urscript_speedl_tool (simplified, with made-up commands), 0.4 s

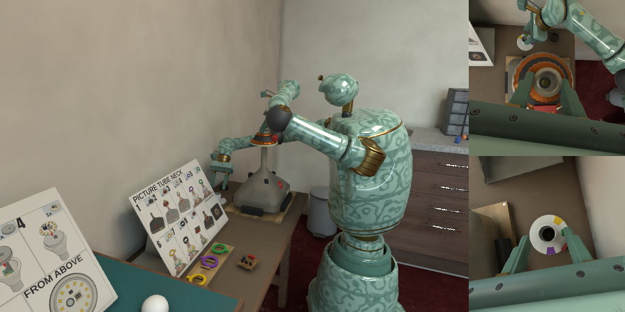R -79 590 1375, -20 86 -48, -92 0 39, 54. L 139 293 1340, -42 86 30, 56 -1 83, 41. Base. Camera 665, 0 30 95, 100 0 0

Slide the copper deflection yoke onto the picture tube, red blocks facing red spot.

right: speedl(in_tool([0.000, 0.000, 0.000, 0.00, 0.00, 0.00]), a=5)
right: rq_move(131)
left: speedl(in_tool([-0.043, 0.015, 0.069, 0.00, 0.00, 0.00]), a=5)
left: rq_move(252)
set_base([0.000, 0.000, 0.000])
